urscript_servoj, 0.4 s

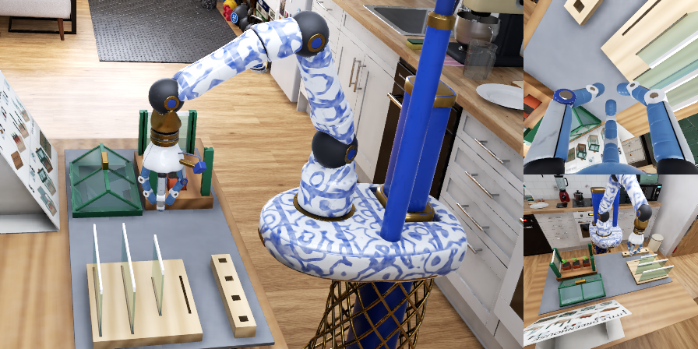R joints -31 22 -20 99 7 62 -10, 493 111 1057, -1 -3 -100, 94 34 -2, 22, tips 0 -19 147, 16 9 146, -16 10 147. Torso joints 576. Base. Camera 709 1489 1873, -27 -85 -46, -96 24 12
servoj([-0.5406, 0.3815, -0.3465, 1.7287, 0.1142, 1.0746, -0.1832])
rq_move(215)
set_thumb([0.000, -0.019, 0.147])
set_index([0.016, 0.009, 0.146])
set_middle([-0.016, 0.010, 0.147])
set_torso([0.576])
set_base([0.000, 0.000, 0.0000])

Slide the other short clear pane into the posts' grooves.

servoj([-0.6594, 0.5114, -0.3266, 1.5626, 0.1726, 1.1078, 0.1682])
set_index([0.017, 0.009, 0.146])
set_middle([-0.017, 0.010, 0.147])
set_base([0.000, 0.000, 0.0001])
